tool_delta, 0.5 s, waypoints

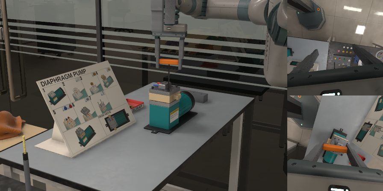R 101 359 1565, 0 100 0, -96 0 27, 79. L 46 108 903, 0 100 0, -25 0 -97, 128. Base. Camera 640, 0 30 96, 100 0 0

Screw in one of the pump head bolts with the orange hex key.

R501500501499500646490 L500500500500500500500 B500500500
